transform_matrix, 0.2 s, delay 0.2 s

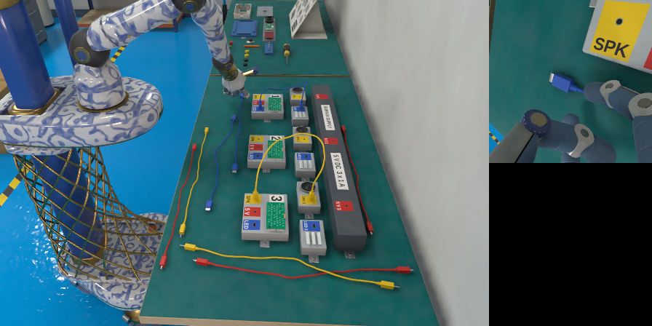R 470 333 46, 18 60 -78, -23 -74 -63, 33, tips 0 28 102, 20 12 147, -19 12 147. Base. Camera 583 -1094 780, -6 79 -61, 100 6 -2
matrix: 0.956 -0.233 0.179 0.470 -0.294 -0.744 0.600 0.333 -0.006 -0.626 -0.780 0.046; gripper: 0.033; thumb: 0.000 0.028 0.102; index: 0.020 0.012 0.147; middle: -0.019 0.012 0.147
base: 0.000 0.000 0.000

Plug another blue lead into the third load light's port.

matrix: 0.951 -0.245 0.191 0.471 -0.311 -0.740 0.597 0.340 -0.005 -0.626 -0.779 0.043; index: 0.019 0.012 0.146; middle: -0.020 0.012 0.147
